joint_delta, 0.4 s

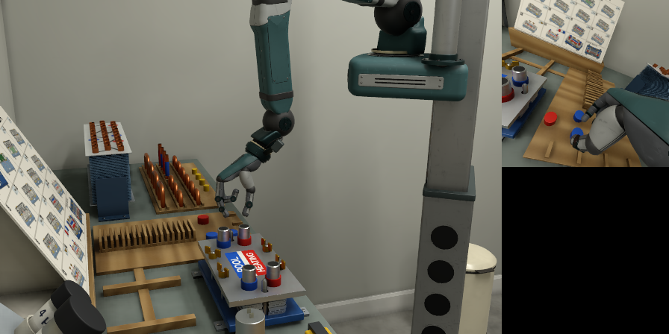R joints -44 65 121 -44 29, 363 331 68, -15 26 -95, 93 35 -5, 17, tips 15 23 124, 15 68 125, 6 43 73. Torso joints 841. Base. Camera -93 1444 526, 34 -90 -28, -94 -35 0

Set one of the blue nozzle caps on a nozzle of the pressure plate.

R523559475430509502t500499501i500504501m500500501 B500500500
